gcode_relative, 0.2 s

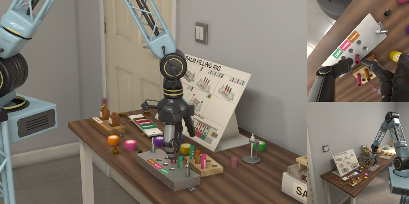R 374 -431 877, 4 1 -100, 94 34 4, 26, tips 0 -26 176, 30 119 162, 0 23 178, -30 119 162. Base. Camera -731 -1222 1452, 75 59 -30, 62 -79 0

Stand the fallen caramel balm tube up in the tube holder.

G91 G1 X13.1 Y0.5 Z20.0 A0.0 B0.0 C1.0 S33.7
M100 (thumb) 0.0 -4.9 0.1
M100 (index) 0.0 2.0 -1.6
M100 (middle) 0.0 5.0 -0.2
M100 (ring) 0.0 2.5 -2.2
